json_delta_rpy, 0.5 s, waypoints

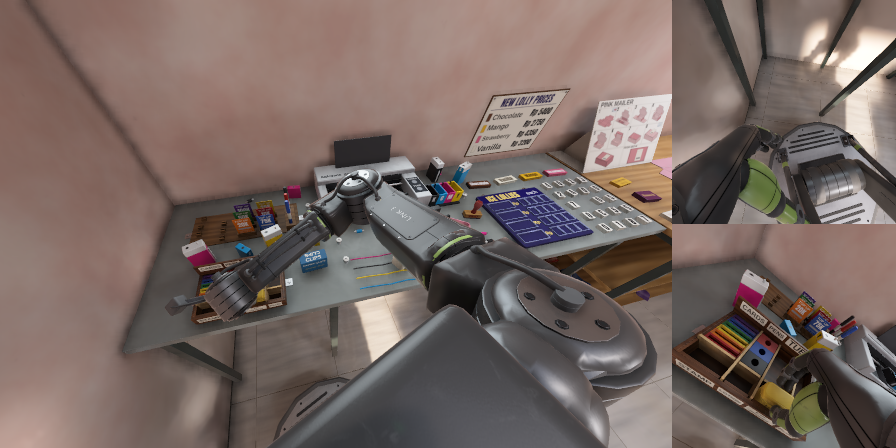R 424 1 864, 0 2 -100, 95 -31 -1, 27, tips 15 26 124, 23 68 125, 6 68 125, -10 43 56, -22 42 51. L 110 187 631, -40 -54 -74, -85 -8 52, 96, tips 15 12 123, 21 -106 124, 4 -106 125, -13 -107 122, -28 -104 102. Base. Head -33 48. Camera 87 -42 1418, 57 -36 -74, -54 -84 0

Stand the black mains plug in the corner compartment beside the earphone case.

{"right": {"position": {"x": -8.1, "y": -56.2, "z": 52.8}, "rotation": {"roll": -0.1, "pitch": -0.1, "yaw": -5.3}, "grip": 0.39, "thumb": {"thumb_x": 0.0, "thumb_y": -5.4, "thumb_z": 0.0}, "index": {"index_x": 1.0, "index_y": 4.5, "index_z": 0.0}, "middle": {"middle_x": 0.0, "middle_y": 5.5, "middle_z": 0.0}, "ring": {"ring_x": 0.1, "ring_y": -2.4, "ring_z": 9.5}, "little": {"little_x": 0.1, "little_y": -2.2, "little_z": 7.8}}, "left": {"position": {"x": 0.1, "y": 0.0, "z": 0.0}, "rotation": {"roll": 0.1, "pitch": 0.0, "yaw": 0.0}}, "base": {"forward": 0.1, "left": 0.0, "turn_left": 0.0}}
